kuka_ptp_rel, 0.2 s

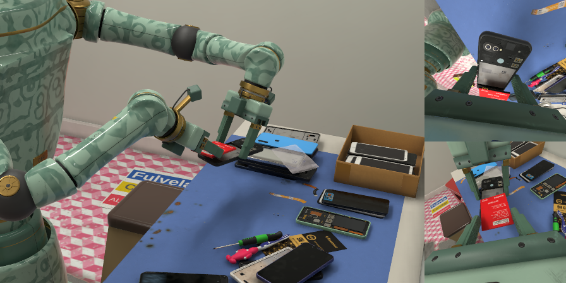R joints 66 25 -51 103 -135 72 -27, 574 21 157, 32 74 -59, 92 -40 0, 64. L joints 92 22 -70 62 -121 115 -118, 608 107 126, -20 -36 -91, 87 -49 0, 71. Torso joints 212. Camera 1006 -1173 753, -30 86 -42, 94 35 4

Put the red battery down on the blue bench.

R: PTP_REL {A1 0.21, A2 0.08, A3 0.22, A4 -1.05, A5 0.89, A6 -0.23, A7 -1.07}
R: GRIP(56.8)
L: PTP_REL {A1 -0.25, A2 0.78, A3 0.10, A4 1.03, A5 0.06, A6 -0.01, A7 0.22}
L: GRIP(61.3)
